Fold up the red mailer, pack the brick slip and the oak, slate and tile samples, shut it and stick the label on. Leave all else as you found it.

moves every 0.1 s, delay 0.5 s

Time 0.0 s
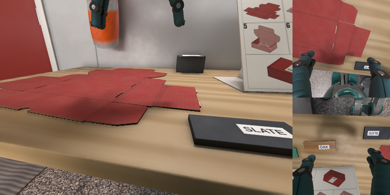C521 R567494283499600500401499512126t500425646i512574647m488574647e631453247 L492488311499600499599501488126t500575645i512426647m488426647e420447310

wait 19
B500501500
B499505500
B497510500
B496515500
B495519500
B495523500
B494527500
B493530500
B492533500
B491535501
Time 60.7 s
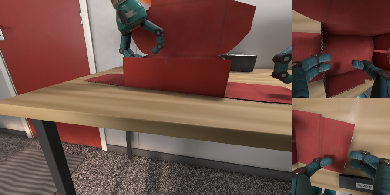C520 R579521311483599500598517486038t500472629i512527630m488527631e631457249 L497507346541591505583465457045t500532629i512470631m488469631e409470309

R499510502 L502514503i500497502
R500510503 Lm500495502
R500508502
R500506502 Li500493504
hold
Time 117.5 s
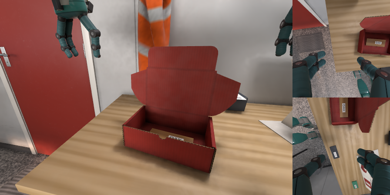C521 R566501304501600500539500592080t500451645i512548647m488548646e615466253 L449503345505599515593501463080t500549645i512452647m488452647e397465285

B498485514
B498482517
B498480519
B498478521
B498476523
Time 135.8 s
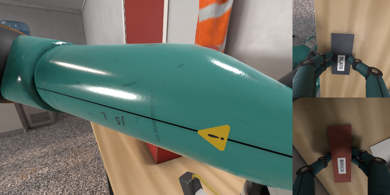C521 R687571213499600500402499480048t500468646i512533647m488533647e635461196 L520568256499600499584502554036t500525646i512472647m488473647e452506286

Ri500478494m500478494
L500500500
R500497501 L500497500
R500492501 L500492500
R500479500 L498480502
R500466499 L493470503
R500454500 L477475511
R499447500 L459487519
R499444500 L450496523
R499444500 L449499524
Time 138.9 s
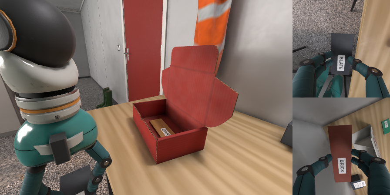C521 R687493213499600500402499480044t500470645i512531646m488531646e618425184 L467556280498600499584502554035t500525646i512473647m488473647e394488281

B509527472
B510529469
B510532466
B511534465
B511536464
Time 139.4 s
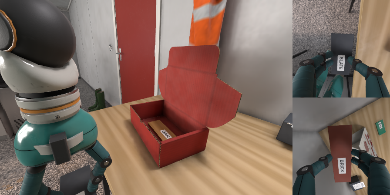C521 R687493213499600500402499480044t500470645i512531646m488531646e620425185 L467556280498600499584502554035t500525646i512473647m488473647e395488280

B512536463
B512537462
B512538461
B512538461
B513536462
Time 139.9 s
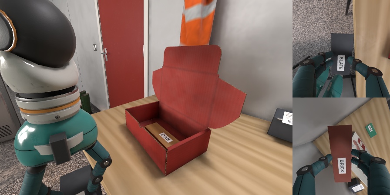C520 R687493213499600500402499480044t500470645i512531646m488531646e620425185 L467556280498600499584502554035t500525646i512473647m488473647e395488280

B512536462
B512536463
B511534465
B510532466
B510530469
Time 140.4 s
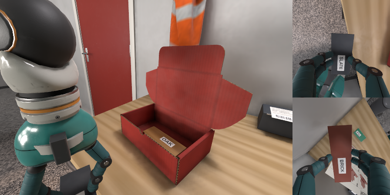C521 R687493213499600500402499480044t500470645i512531646m488531646e620425185 L467556280498600499584502554035t500525646i512473647m488473647e396488279

B509528471
B508525474
B507522477
B506519480
R501500500 B505516484
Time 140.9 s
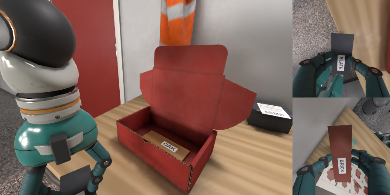C521 R687493213499600500402499480044t500470645i512531646m488531646e620425185 L467557280498600499584502554035t500525646i512473647m488473647e395488280

B504513487
B503509491
B501505494
hold
hold
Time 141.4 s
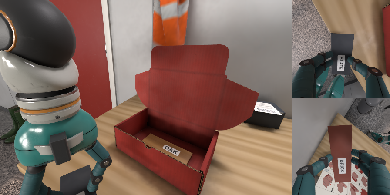C521 R687493213499600500402499480044t500470645i512531646m488531646e619425184 L467556280498600499584502554035t500525646i512473647m488473647e395488281

hold
hold
hold
hold
hold
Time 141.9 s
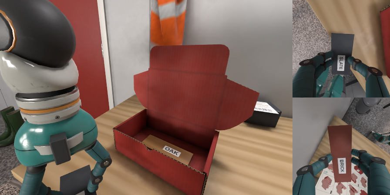C521 R687493214499600500402499480044t500470645i512531646m488531646e618425184 L467556280498600499584502554035t500525646i512473647m488473647e395488282

R489502505500499500500
R475506510500497500500
R461509516500496500500
R451511520500495500500
R447513522500494500500
R447513521500494500500e483488489
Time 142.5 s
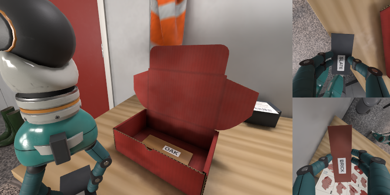C521 R687493214499600500402499480044t500470645i512531646m488531646e618425184 L467556280498600499584502554035t500525646i512473647m488473647e395488282

R447514521500494501500e492500480
R447513521501494501500e501510476
R448513521501494501500e507516478
R447513522500494501500e512517485
R447514522500494501500e514517494
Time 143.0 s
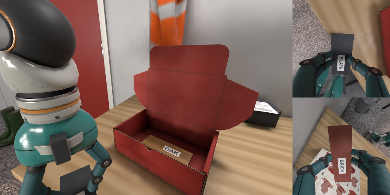C521 R665498222500600500404500472044t500470645i512531646m488531646e608415180 L467556280498600499584502554035t500525646i512473647m488473647e395488282

R447513522500494500500e513512504
R447514523500494501500e513508514
R448513522500495501500e516508520
R448513523500495501500e521513527
R449513524500494501500e527522534
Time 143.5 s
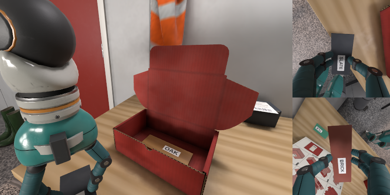C521 R636506235500600500408500461044t500470645i512531646m488531646e608420170 L467556280498600499584502554035t500525646i512473647m488473647e394488282

R451514525500494501500e532535542
R453513526500494500500
R456512526501495501500
R458512526501496501500e518564562
R457512528500495500500
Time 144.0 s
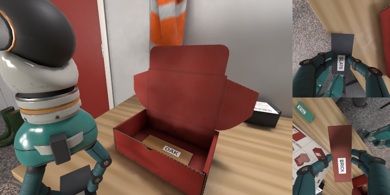C521 R606513247500600500413500451044t500470645i512531646m488531646e617426178 L467556280498600499584502554035t500525646i512473647m488473647e395488282

R454512532500494500500
R453514533500494501500
R453513534500494501500
R453513534500494500500
R453513534501494500500
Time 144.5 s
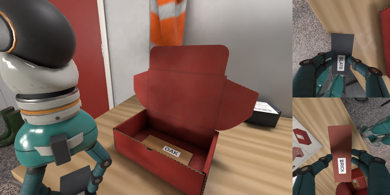C521 R583520260499600500418500443044t500470645i512531646m488531646e633455207 L467557280498600499584503554035t500525646i512473647m488473647e395488281

R454513534501494501500
R454513534500494501500
R454513534500494500500
R454513534501494500500
R454512534501494501500
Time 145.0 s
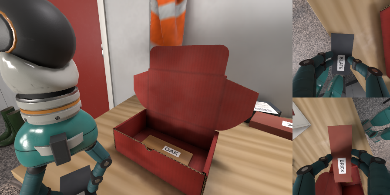C521 R555528279500600499426500433044t500470645i512531646m488531646e621480245 L467557280498600499584503554035t500525646i512473647m488473647e395488281

R454512535501494501500
R457515534501494501500
R462520532501495501500
R474527527501496501500
R492534520
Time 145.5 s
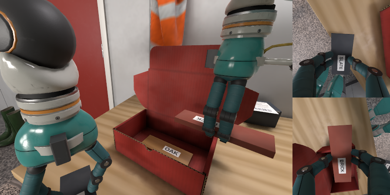C521 R530536298501600499434500425044t500470645i512531646m488531646e597488267 L467557280498600499584503554035t500525646i512473647m488473647e395488281

R504537514
R506535509
R505529506
R503525503
R502520501
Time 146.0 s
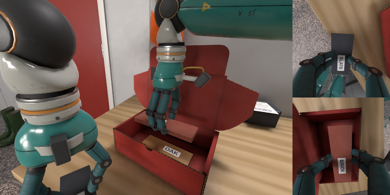C521 R509544314500600499441500419044t500470645i512531646m488531646e572491276 L467557280498600499584502554035t500525646i512473647m488473647e395488281

R501513501
R500506501
hold
hold
Rt500519494i500485496m500484496
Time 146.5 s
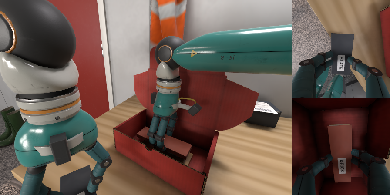C521 R510564320500600500442500419044t500470645i512531646m488531646e570499274 L467557280498600499584502554035t500525646i512473647m488473647e395488281

Rt500506499i500495499m500495499
Rt500499500i500501500m500501500
Rt500498500i500502500m500502500
Rt500497500i500503500m500503500
R501501500t500496500i500504500m500504500
Rt500486500i500512500m500512500
R500500500t500483500i500515500m500515500
Rt500487500
